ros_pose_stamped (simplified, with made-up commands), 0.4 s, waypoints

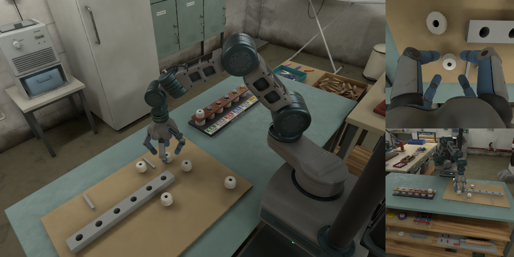R 555 218 75, 0 0 -100, 73 68 0, 66, tips 0 -42 158, 43 0 158, 0 43 157, -43 0 157. Base. Camera -38 634 771, 56 -53 -64, -72 -69 -4
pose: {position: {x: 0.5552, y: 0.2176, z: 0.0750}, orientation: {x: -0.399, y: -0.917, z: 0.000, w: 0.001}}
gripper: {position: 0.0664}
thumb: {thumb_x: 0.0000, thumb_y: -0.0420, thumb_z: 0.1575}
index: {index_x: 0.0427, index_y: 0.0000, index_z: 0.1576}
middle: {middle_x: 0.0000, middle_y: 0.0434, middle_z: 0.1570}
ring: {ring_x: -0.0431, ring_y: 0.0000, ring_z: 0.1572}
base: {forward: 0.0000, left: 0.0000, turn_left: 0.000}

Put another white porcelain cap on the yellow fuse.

pose: {position: {x: 0.5554, y: 0.2173, z: 0.0503}, orientation: {x: -0.399, y: -0.917, z: -0.001, w: 0.000}}
gripper: {position: 0.0464}
thumb: {thumb_x: 0.0000, thumb_y: -0.0325, thumb_z: 0.1575}
index: {index_x: 0.0317, index_y: 0.0000, index_z: 0.1576}
middle: {middle_x: 0.0000, middle_y: 0.0331, middle_z: 0.1570}
ring: {ring_x: -0.0329, ring_y: 0.0000, ring_z: 0.1573}
base: {forward: 0.0001, left: 0.0000, turn_left: 0.000}
